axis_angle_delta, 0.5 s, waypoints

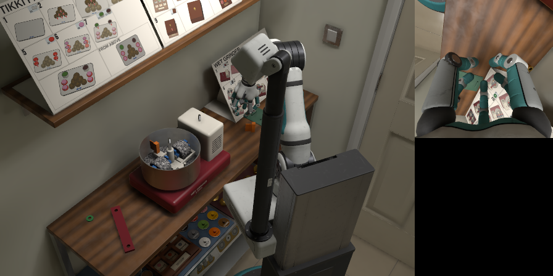R 584 -63 991, 4 9 -100, 100 -5 3, 44, tips 0 -30 146, 28 -9 147, 18 24 147, -17 24 147, -28 -9 147. Base. Camera -832 675 2286, 68 -28 -68, -37 -93 0

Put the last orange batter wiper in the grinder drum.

position: -0.1 -5.8 -5.4; rotation: 0.07 -0.02 -1.00 3.4; gripper: 4.4; thumb: 0.0 0.1 0.0; index: 0.0 0.0 0.0; middle: 0.0 -0.1 0.0; ring: 0.0 0.0 0.0; little: 0.0 0.0 0.0
